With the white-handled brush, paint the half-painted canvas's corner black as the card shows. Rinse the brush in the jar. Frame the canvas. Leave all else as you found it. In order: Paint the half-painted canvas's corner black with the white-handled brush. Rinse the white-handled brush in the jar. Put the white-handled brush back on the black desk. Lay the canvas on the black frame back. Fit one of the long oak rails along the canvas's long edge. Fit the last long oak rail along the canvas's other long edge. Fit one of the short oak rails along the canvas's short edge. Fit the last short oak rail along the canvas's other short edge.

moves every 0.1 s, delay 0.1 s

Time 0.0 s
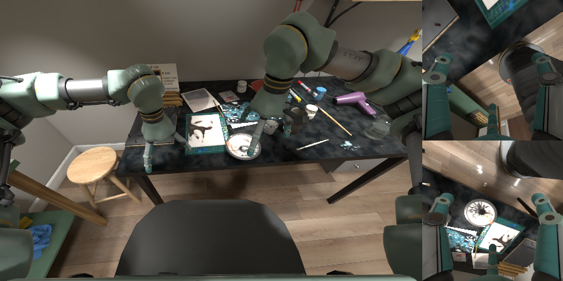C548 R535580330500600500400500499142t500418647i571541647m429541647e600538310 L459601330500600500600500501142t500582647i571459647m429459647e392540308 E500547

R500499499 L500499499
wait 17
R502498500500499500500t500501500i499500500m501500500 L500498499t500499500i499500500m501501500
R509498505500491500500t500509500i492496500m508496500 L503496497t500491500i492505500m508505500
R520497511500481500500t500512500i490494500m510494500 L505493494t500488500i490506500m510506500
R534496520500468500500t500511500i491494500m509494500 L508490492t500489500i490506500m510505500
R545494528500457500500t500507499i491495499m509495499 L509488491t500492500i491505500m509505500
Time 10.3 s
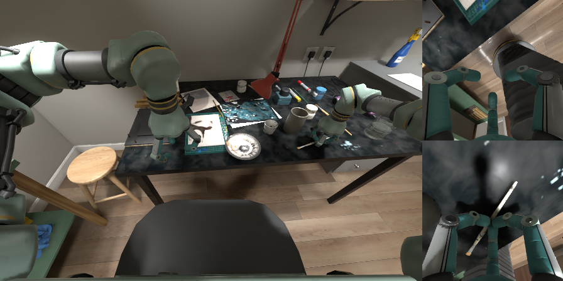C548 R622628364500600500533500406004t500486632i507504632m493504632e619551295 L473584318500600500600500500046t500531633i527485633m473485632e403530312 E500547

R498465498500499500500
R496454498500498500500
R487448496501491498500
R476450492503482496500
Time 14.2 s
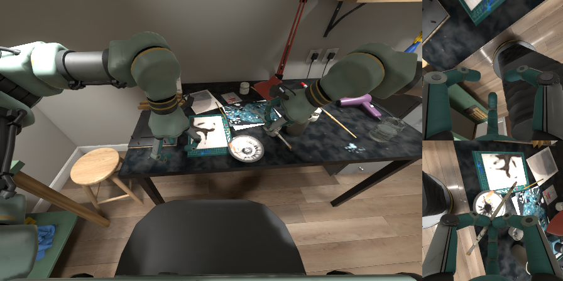C547 R543579343458583536558495581004t500486632i507504632m493504632e626530281 L472584319499600501600501500046t500531633i527485633m473485632e403530314 E499547

B541533520
B538531519
B529524514
B516513508
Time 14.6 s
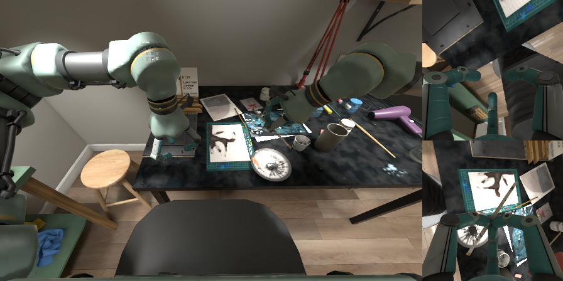C548 R544580341459584534558495582004t500486632i507504632m493504632e629530277 L473585317500600499600500500046t500531633i527485633m473485632e406530309 E500547

hold
hold
hold
hold
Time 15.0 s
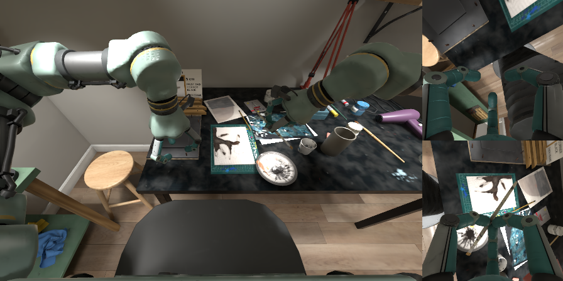C547 R544579341458584535558494581004t500486632i507504632m493504632e627530281 L473584317500600500600500499046t500531633i527485633m473485632e403530313 E500547

hold
hold
hold
hold
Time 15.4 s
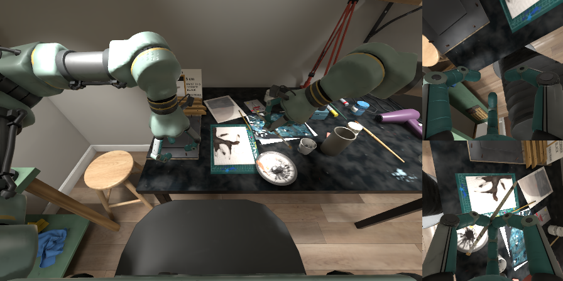C548 R544580342458584535558495582004t500486632i507504632m493504632e627530281 L473584318500600500600500500046t500531633i527485633m473485632e403530312 E500547

hold
hold
hold
hold
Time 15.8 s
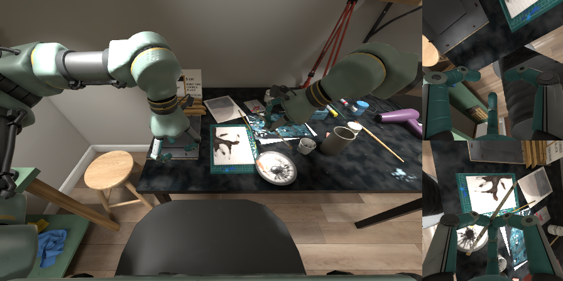C548 R544579342458584535558495581004t500486632i507504632m493504632e626530281 L473584318500600500600500500046t500531633i527485633m473485632e403530313 E500547

R499509499
R499522500
R499540501
R498551503501500501500
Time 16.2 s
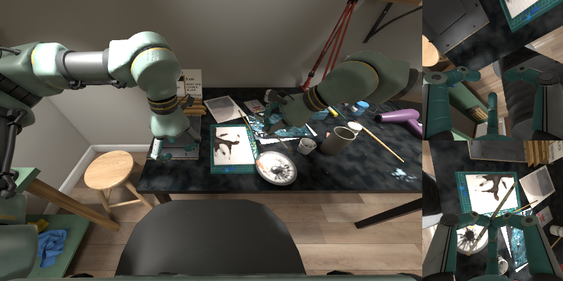C548 R544584342458584535558495582004t500486632i507504632m493504632e627531282 L473584318500600500600500500046t500531633i527485633m473485632e403530313 E500547

R498559503
R498560503
R498555502e496525511
R497546502
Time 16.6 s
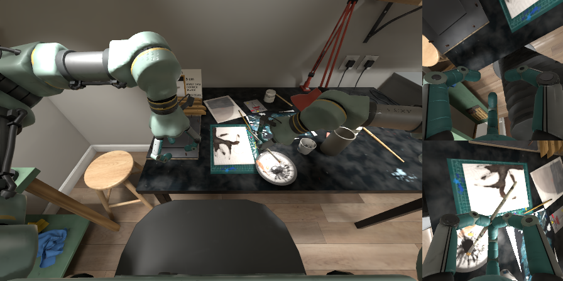C548 R543605343458583535558495581004t500486632i507504632m493504632e627541285 L473584318500600500600500500046t500531633i527485633m473485632e403530312 E500547

R497531501
R497518500
R498506500
hold
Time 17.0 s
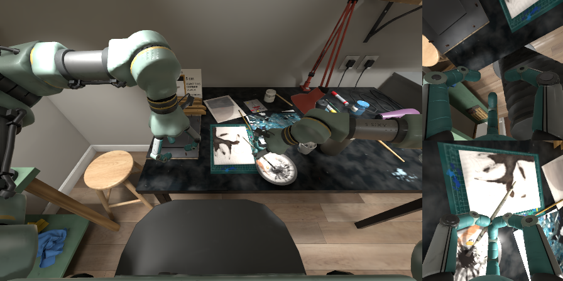C548 R543616344458583535558495582004t500486632i507504632m493504632e625547288 L473584318500600500600500500046t500531633i527485633m473485632e403530312 E500547

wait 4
R499498500
hold
hold
R499498499500499501500
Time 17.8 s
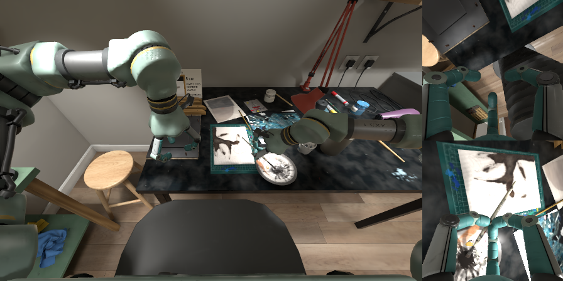C548 R543616345458583535558495581004t500486632i507504632m493504632e625547288 L473584318500600500600500500046t500531633i527485633m473485632e403530312 E500547

hold
hold
R499488499
R498478503
